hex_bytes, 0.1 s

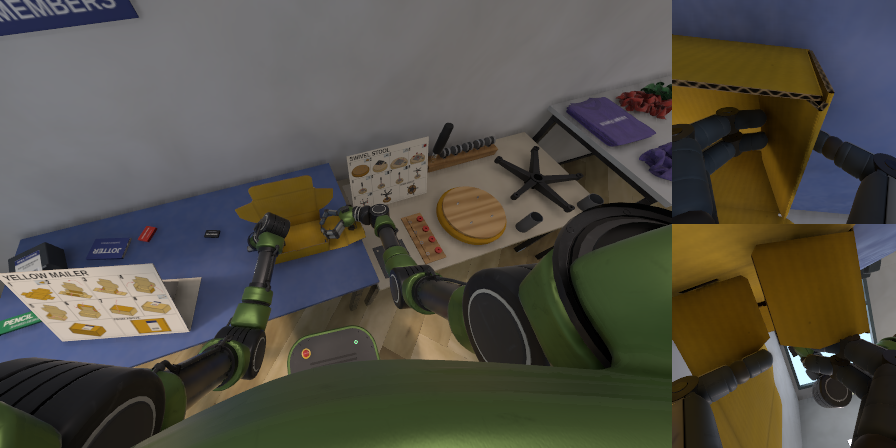R -63 828 452, -92 22 -33, 29 -22 -93, 29, tips 0 -18 126, 12 29 129, -12 26 131. L -260 870 386, -1 98 21, -96 4 -26, 28, tips 0 23 127, 12 -24 130, -12 -22 129. Base. Camera 903, 0 87 49, 100 0 0

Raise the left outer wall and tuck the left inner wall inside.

800800800800800800B358008008008008008008008008007FC81280D8467A0806D618007F27FD80080D800800812801800800800
